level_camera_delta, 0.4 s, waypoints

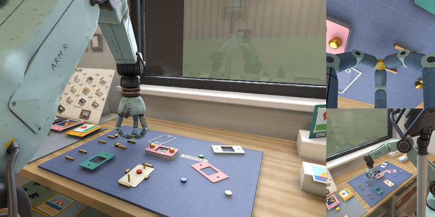R -103 290 697, 1 100 1, -83 0 56, 13, tips 0 -15 132, 13 7 132, -12 7 132. Base. Camera 338, 0 26 97, 100 0 0

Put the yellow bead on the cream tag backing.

R514503385499492500487t500501499i498499499m502499499
